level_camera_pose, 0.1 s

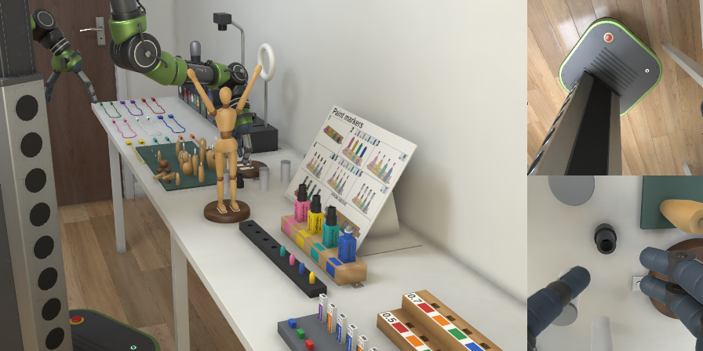R -64 599 1824, -2 100 9, -45 -10 89, 36, tips 0 -28 146, 12 26 146, -12 26 146. L -596 454 1942, 0 100 0, 100 0 1, 126, tips 0 75 145, 12 -74 147, -12 -74 147. Base. Camera 697, 0 34 94, 100 -1 0
R484650706498600509455490589036t500500500i500500500m500500500 L351613736500600500600500501126t500500500i500500500m500500500 B500500500

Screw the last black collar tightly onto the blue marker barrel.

R484656705496600506444493583036t500501499m500499500
